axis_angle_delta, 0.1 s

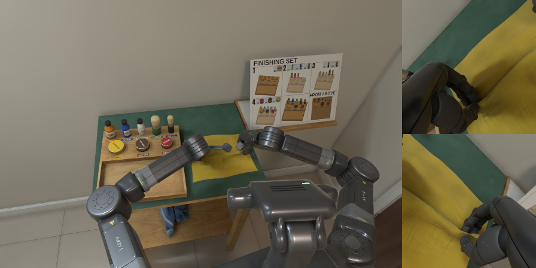R 553 -221 13, 1 0 -100, 100 -2 1, 1, tips 16 40 120, 23 54 123, 6 58 122, -10 41 62, -21 40 56. L 582 -36 13, 0 0 -100, -96 29 0, 1, tips 17 -37 121, 22 -51 122, 6 -54 122, -10 -40 59, -21 -39 53. Base. Camera 19 189 842, 61 -25 -75, -32 -94 5

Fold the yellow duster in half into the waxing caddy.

right position: 0.0 0.0 0.0; gripper: 0.0; thumb: 0.1 0.8 -0.2; index: -0.1 -0.5 -0.1; middle: 0.0 -0.5 -0.1; ring: 0.0 0.0 -0.3; little: 0.0 0.0 -0.1
left position: 0.0 0.0 0.0; gripper: 0.0; thumb: 0.0 -0.8 -0.3; index: -0.1 0.6 -0.1; middle: 0.0 0.6 -0.1; ring: 0.0 -0.1 -0.1; little: 0.0 -0.1 -0.2
